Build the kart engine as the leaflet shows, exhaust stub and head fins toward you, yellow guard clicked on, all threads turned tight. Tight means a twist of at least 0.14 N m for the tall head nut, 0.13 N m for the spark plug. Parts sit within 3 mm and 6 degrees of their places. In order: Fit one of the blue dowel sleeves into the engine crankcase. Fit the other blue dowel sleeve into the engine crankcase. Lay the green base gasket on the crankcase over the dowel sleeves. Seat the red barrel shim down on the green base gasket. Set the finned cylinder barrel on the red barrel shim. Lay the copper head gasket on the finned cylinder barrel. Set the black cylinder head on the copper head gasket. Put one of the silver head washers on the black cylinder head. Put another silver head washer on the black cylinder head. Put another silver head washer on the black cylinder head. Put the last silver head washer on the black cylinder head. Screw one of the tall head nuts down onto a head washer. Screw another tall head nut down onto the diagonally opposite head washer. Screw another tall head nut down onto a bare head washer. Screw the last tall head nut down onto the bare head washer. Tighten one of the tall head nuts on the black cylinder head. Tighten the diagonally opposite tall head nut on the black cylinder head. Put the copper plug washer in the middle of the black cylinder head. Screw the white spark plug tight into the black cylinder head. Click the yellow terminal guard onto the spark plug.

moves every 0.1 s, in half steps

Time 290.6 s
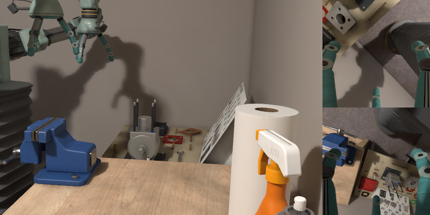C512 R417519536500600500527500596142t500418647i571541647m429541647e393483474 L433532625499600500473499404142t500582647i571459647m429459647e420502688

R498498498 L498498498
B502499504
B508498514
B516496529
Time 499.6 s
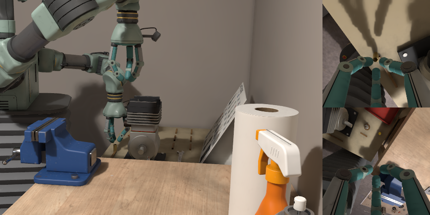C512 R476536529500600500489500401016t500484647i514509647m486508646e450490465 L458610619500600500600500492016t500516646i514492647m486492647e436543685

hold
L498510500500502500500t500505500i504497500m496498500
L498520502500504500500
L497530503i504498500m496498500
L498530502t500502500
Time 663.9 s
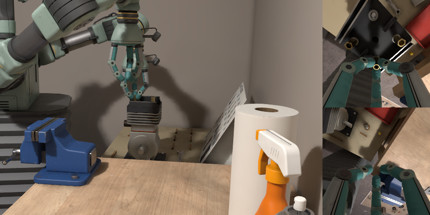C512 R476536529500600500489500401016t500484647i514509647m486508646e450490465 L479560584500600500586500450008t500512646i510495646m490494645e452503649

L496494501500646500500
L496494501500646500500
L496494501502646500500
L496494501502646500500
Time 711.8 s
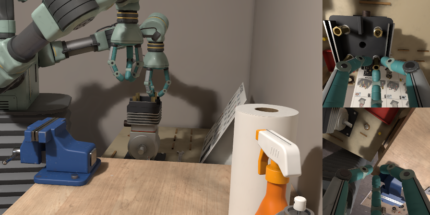C512 R476536529500600500489500401016t500484647i514509647m486508646e450490465 L496560598500600500455500589022t500519646i516491646m484491646e454513654

hold
L498498500500504500500t500496500i497502500m503502500
L498496500500510500500
L498496500500522500500t500496500i497502500m503502500
L498496500500540500500t500496500i496502500m503502500
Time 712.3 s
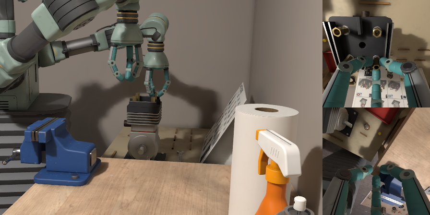C512 R476536529500600500489500401016t500484647i514509647m486508646e450490465 L496560598500600500459500591015t500515646i513492646m486492646e454513653

L498496502500572500500t500496500m503502500
L498496502500604500500t500497498i496502498m504502498e499490496
L497496503502628500500t500488494i486508491m515508491
L498498500502640500500t500481488i477514482m524513482
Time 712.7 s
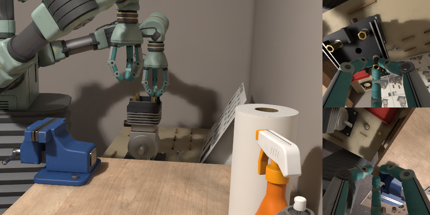C512 R476536529500600500489500401016t500484647i514509647m486508646e450490465 L496560598500600500504500600009t500513646i511493646m489494646e454511653

L496496501502644500500t500480488i476515481m524513482
L496496501500646500500i477514482
L496494501500646502500t500480487i475515480m525514481
L496494501500646502500i474515480m525515480
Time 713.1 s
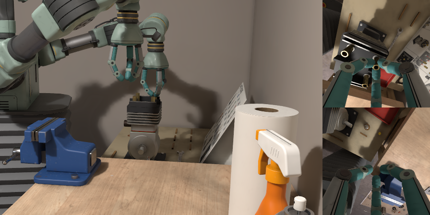C512 R476536529500600500489500401016t500484647i514509647m486508646e450490465 L496560598500600500572500569007t500511645i510494645m490494645e452507653

L496494501500646502500t500479487
L496494501500646500500i474516479m526515480
L496494501500646500500m526515479
L496494501500646500500
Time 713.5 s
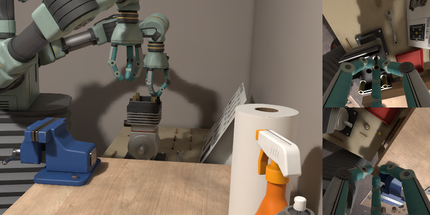C512 R476536529500600500489500401016t500484647i514509647m486508646e450490465 L496560598500600500600500498007t500511645i510494645m490494645e451504653

L496494501502646500500
L496494501502646500500
L496494501500646500500
L496494501500646502500
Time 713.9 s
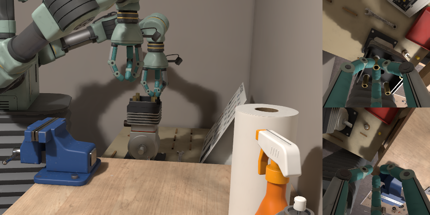C512 R476536529500600500489500401016t500484647i514509647m486508646e450490464 L496560598501600500570500428007t500511645i510494645m490494645e451502652

L496494501500646502500
L496494501502646502500
L496494501500646500500
L497494503500644500500
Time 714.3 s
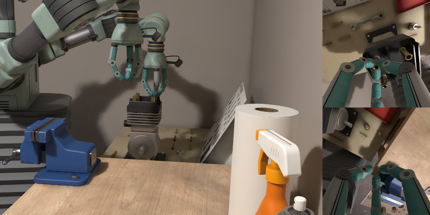C512 R476536529500600500489500401016t500484647i514509647m486508646e450490464 L496560598500600500499500400007t500511645i510494645m490494645e450499652

L497494503500644500500
L497494503500646500500
L497494503502646500500
L497494503502646502500
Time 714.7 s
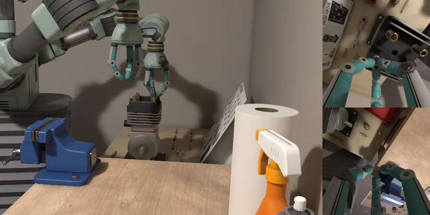C512 R476536528500600500489500401016t500484647i514509647m486508646e450490464 L496560598500600500429500429007t500511645i510494645m490494645e449498652

L497494503502646502500
L497494503502638502500
L497494503500602500500
L497494503500560500500
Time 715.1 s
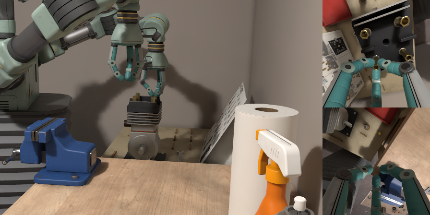C512 R476536528500600500489500401016t500484647i514509647m486508646e450490464 L496560598500600501400500495007t500511645i510494645m490494645e449497651

hold
hold
hold
hold
L497494503500496500500t500489494i486509491m514508491
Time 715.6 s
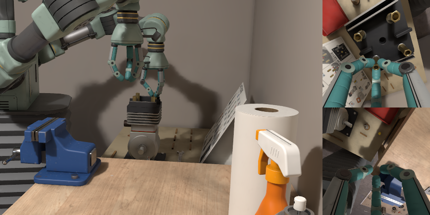C512 R476536528500600500489500401016t500484647i514509647m486508646e450490465 L496560598500600500400500506007t500511645i510494645m490494645e449496651

L497494503500492500500t500499500i499500500m501500500
L497494503500478498500t500501500i501499500m499499500e506512501
L496496501500460498500t500502500i502499500m498499500
L496498501500428498500t500502499i501499499m498499499
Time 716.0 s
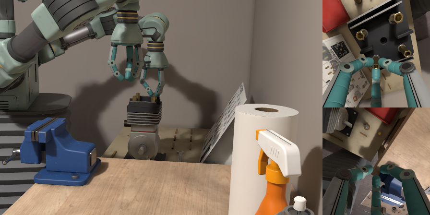C512 R476536529500600500489500401016t500484647i514509647m486508646e450490465 L496560598501600500400501497012t500514646i512493646m488493645e449497651

L498500500498396500500t500502499
L498500500498372500500
L498498502498360498500
L497498503500356498500
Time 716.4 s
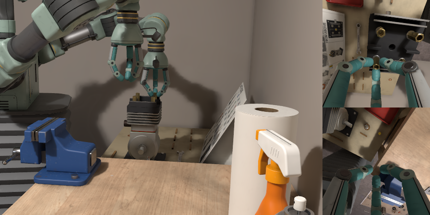C512 R476536529500600500489500401016t500484647i514509647m486508646e450490465 L496560598500600500419500441015t500515645i513492645m487492645e450499652

L497498503500354498500
L496498501500354498500t500501501i502499501m499500501
L496498501498354498500t500502501m498499501
L498498500498354498500t500503501i503499501m497499501
